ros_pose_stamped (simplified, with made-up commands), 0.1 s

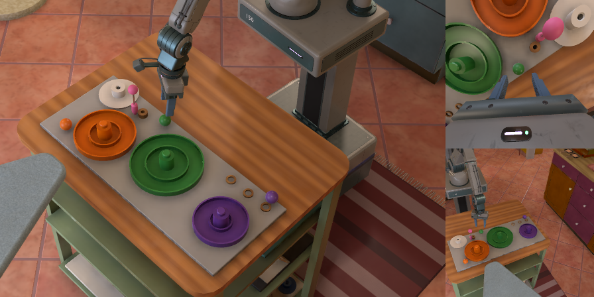R 592 34 90, 11 -4 -99, -43 -90 -1, 51. Camera 1393 1147 1577, -43 -47 -77, -76 65 3
pose: {position: {x: 0.5917, y: 0.0338, z: 0.0900}, orientation: {x: 0.974, y: -0.220, z: 0.058, w: 0.008}}
gripper: {position: 0.0513}

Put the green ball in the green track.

pose: {position: {x: 0.5984, y: 0.0360, z: 0.0733}, orientation: {x: 0.971, y: -0.228, z: 0.069, w: 0.009}}
